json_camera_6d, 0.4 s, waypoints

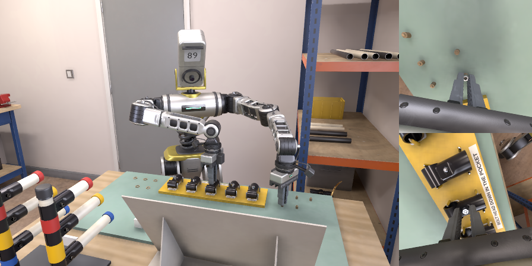R 52 184 1148, 2 96 29, 46 -27 84, 17. L 300 244 1050, 2 96 29, -74 21 -64, 9. Base. Camera 582, -2 -96 -29
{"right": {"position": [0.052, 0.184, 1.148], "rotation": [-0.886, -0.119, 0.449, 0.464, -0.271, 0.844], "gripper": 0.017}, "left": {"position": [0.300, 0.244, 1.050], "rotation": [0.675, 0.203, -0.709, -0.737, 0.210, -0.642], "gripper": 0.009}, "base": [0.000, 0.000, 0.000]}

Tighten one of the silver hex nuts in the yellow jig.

{"right": {"position": [0.052, 0.184, 1.148], "rotation": [-0.884, 0.153, -0.441, -0.466, -0.251, 0.848], "gripper": 0.017}, "left": {"position": [0.300, 0.244, 1.050], "rotation": [0.675, 0.203, -0.709, -0.737, 0.210, -0.642], "gripper": 0.000}, "base": [0.000, 0.000, 0.000]}
